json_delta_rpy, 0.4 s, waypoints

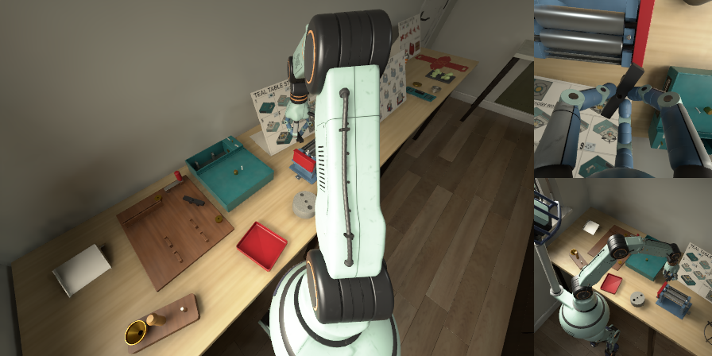R 414 -374 187, -3 -6 -100, 42 90 -7, 14, tips 0 -18 147, 10 9 144, -10 9 144. Base. Camera 25 158 700, 46 -43 -78, -69 -73 0

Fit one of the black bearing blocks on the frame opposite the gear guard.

{"arm": {"position": {"x": -64.0, "y": -146.6, "z": 1.0}, "rotation": {"roll": -1.0, "pitch": 0.9, "yaw": 19.9}, "grip": 0.00, "thumb": {"thumb_x": 0.0, "thumb_y": 8.9, "thumb_z": -3.9}, "index": {"index_x": -4.2, "index_y": -5.3, "index_z": -2.8}, "middle": {"middle_x": 3.6, "middle_y": -5.1, "middle_z": -2.7}}}
